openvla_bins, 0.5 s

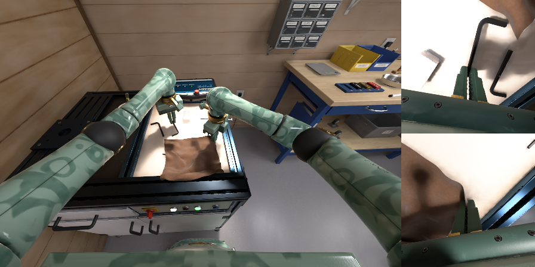R 61 23 601, 0 66 75, 60 -60 53, 2. L -138 -64 660, -1 65 76, -89 33 -30, 5. Base. Head 0 49. Camera 1388, 0 -66 -75

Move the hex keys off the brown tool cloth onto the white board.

128 128 128 128 128 128 10 89 149 109 126 167 170 3 128 128 128 128 128
